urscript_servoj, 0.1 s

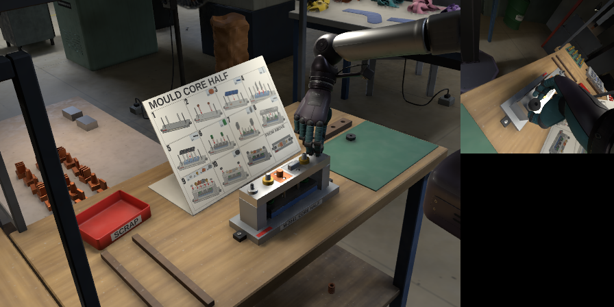R joints 39 93 74 63 -49 83 -107, 568 5 126, 0 0 -100, -56 83 0, 34, tips 15 22 124, 24 72 125, 6 71 125, -10 41 66, -21 40 59. Torso joints 876. Base. Camera -212 664 702, 76 -41 -50, -50 -87 -6
servoj([0.6774, 1.6226, 1.2917, 1.1027, -0.8512, 1.4485, -1.8740])
rq_move(165)
set_thumb([0.015, 0.022, 0.124])
set_index([0.024, 0.072, 0.125])
set_middle([0.006, 0.071, 0.125])
set_ring([-0.010, 0.041, 0.066])
set_little([-0.021, 0.040, 0.059])
set_torso([0.876])
set_base([0.000, 0.000, 0.0000])

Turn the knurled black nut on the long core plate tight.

servoj([0.6730, 1.6208, 1.2882, 1.0998, -0.8519, 1.4528, -1.8774])
rq_move(164)
set_thumb([0.015, 0.021, 0.124])
set_middle([0.007, 0.071, 0.125])
set_little([-0.022, 0.040, 0.059])
